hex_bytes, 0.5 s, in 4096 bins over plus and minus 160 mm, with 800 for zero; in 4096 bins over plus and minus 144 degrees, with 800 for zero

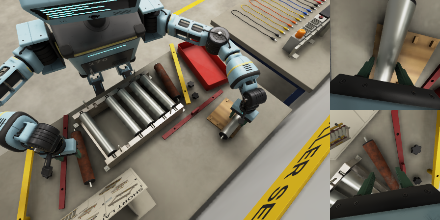R -356 787 220, 0 100 0, -98 -1 -19, 58. L 393 887 443, 1 100 0, -73 1 69, 58. Base. Camera 1716, 3 87 49, 100 -3 0

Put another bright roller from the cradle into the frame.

8008008008008008007998007FF822800800800AA7800800800
